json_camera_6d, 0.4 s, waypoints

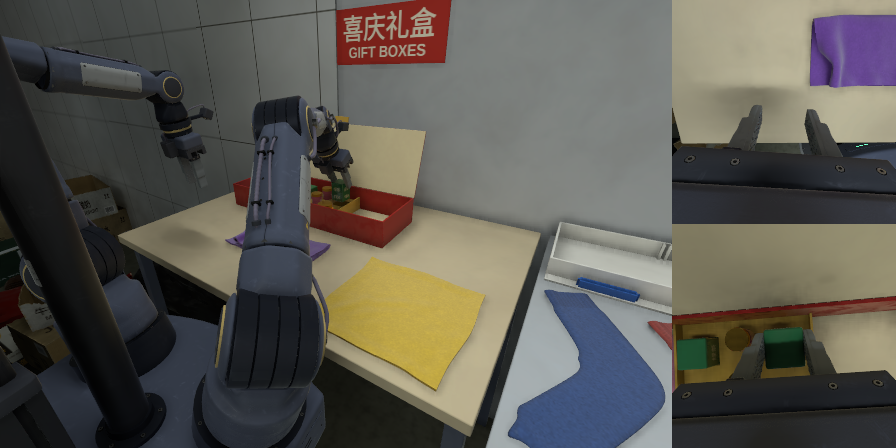R 17 -127 1026, 31 59 74, 82 24 -52, 41. L -353 -110 853, 12 84 53, 76 27 -59, 48. Base. Camera 433, -3 -90 -44
{"right": {"position": [0.017, -0.127, 1.026], "rotation": [0.487, -0.769, 0.414, 0.819, 0.236, -0.524], "gripper": 0.041}, "left": {"position": [-0.353, -0.110, 0.853], "rotation": [0.640, -0.470, 0.608, 0.760, 0.267, -0.593], "gripper": 0.048}, "base": [0.000, 0.000, 0.000]}

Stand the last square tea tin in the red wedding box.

{"right": {"position": [0.018, -0.117, 1.030], "rotation": [0.487, -0.769, 0.414, 0.818, 0.236, -0.524], "gripper": 0.034}, "left": {"position": [-0.353, -0.110, 0.853], "rotation": [0.640, -0.470, 0.608, 0.760, 0.269, -0.592], "gripper": 0.048}, "base": [0.000, 0.000, 0.000]}
